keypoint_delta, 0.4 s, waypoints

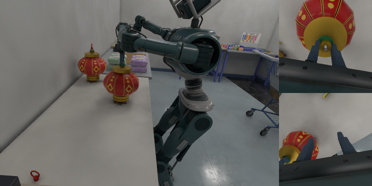R -59 213 1320, -31 95 0, 45 15 88, 60. L -94 271 1071, 0 100 0, -10 0 -99, 29. Base. Camera 1319, 3 41 91, 100 -8 0

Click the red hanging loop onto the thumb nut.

R500500500 L500500500496500482503500517
